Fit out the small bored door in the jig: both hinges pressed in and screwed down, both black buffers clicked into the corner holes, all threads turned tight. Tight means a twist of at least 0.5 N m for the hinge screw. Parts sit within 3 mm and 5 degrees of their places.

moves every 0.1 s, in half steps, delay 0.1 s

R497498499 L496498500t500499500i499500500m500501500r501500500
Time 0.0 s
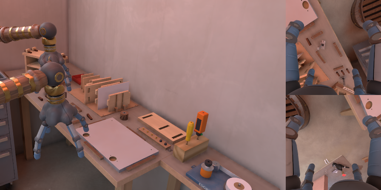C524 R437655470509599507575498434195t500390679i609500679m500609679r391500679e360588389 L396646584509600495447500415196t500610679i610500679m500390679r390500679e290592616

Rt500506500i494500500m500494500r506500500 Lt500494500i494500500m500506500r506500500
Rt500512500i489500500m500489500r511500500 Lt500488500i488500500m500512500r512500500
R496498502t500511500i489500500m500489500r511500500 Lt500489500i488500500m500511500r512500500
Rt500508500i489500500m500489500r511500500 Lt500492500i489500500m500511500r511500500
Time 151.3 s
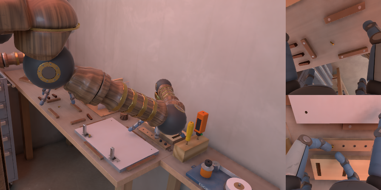C524 R538696560500600500505500600019t500480663i644500660m500519663r357500660e535614456 L387687630500600500592500461196t500610679i646500657m500391679r355500659e297623576

R502506495 Lt500489500m500508500
R502510495 Lt500488500m500511500
R502512495 Lt500491500m500511500
R502512495 Lt500494500m500511500
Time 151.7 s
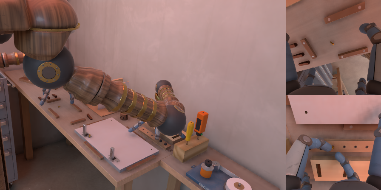C524 R538697559500600500505500600019t500480663i644500660m500519663r357500660e534614455 L387687630500600500592500461185t500601679i646500657m500396679r356500659e297623576

R500510496 Lt500496500m500511500
R498506496 Lt500495500m500511500
R499502498 Lt500494500m500511500
Lt500493500m500511500
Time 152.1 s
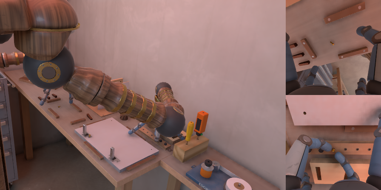C524 R538700559500600500506500600019t500480663i644500660m500519663r357500660e534616455 L387687630500600500592500461160t500592679i646500657m500412679r356500659e297623576

R501498497 Lt500492500m500511500
Lt500492500m500511500
Lt500492500m500511500
Lt500492500m500512500
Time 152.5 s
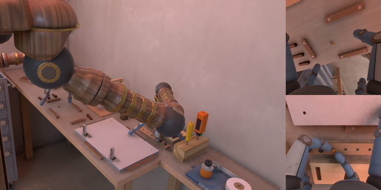C524 R538701559500600500505500600019t500480663i644500660m500519663r357500660e534616455 L387687630500600500592500461136t500582679i646500657m500426679r356500659e297623576

Lt500492500m500512500
Lt500492500m500512500
Lt500490500m500513500
Lt500489500m500513500
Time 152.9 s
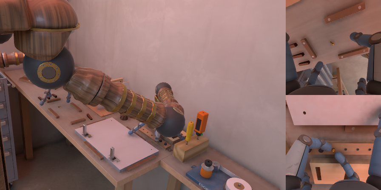C524 R538701559500600500505500600019t500480663i644500660m500519663r357500660e534616455 L387687630500600500592500461112t500571679i646500657m500440679r356500659e297623576

Lt500488500m500513496
Lt500488500m500513490
Rt500503500i502500498m500497500r497500497 Lt500487500m500511488
Rt500505500m500495500 Lt500487497m500512488
